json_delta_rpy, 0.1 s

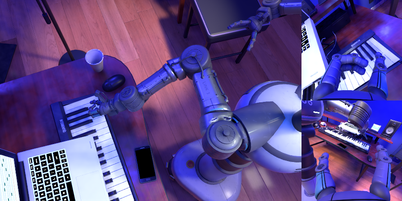R 320 -70 287, -37 93 -7, 86 37 35, 83, tips 0 -50 96, 8 49 97, -8 49 97. L 287 493 199, 24 84 -48, 76 -47 -44, 24, tips 0 50 96, 8 14 65, -8 14 65. Camera -59 421 1034, 34 -15 -93, -37 -93 2

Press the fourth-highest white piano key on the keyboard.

{"left": {"position": {"x": -1.1, "y": -0.7, "z": -18.1}, "rotation": {"roll": -0.6, "pitch": 2.6, "yaw": -0.4}}}
